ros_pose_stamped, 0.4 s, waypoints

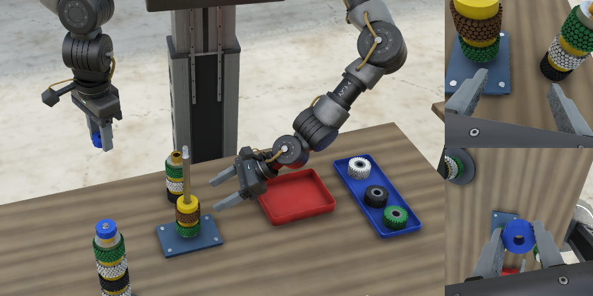R 518 -312 1079, 0 0 -100, -87 -50 0, 35. L 466 -63 830, -6 -82 -56, -100 6 1, 74. Camera 1532 -260 1890, -75 15 -64, 19 98 1
right_pose: {position: {x: 0.5180, y: -0.3124, z: 1.0789}, orientation: {x: 0.866, y: -0.501, z: -0.001, w: 0.000}}
right_gripper: {position: 0.0349}
left_pose: {position: {x: 0.4662, y: -0.0630, z: 0.8295}, orientation: {x: 0.606, y: -0.644, z: 0.316, w: 0.343}}
left_gripper: {position: 0.0744}

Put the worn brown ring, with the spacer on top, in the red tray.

right_pose: {position: {x: 0.5181, y: -0.3120, z: 1.0791}, orientation: {x: 0.868, y: -0.497, z: -0.001, w: -0.001}}
right_gripper: {position: 0.0253}
left_pose: {position: {x: 0.5221, y: -0.0766, z: 0.8584}, orientation: {x: 0.642, y: -0.632, z: 0.308, w: 0.304}}
